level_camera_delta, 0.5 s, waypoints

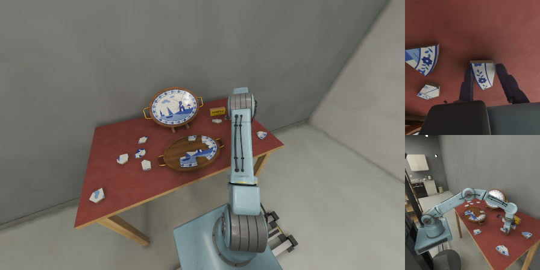R 235 600 753, 1 100 0, 79 0 -61, 39. Base. Camera 626, 0 70 72, 100 0 0

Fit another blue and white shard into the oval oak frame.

R335464427500525500498 B500500500
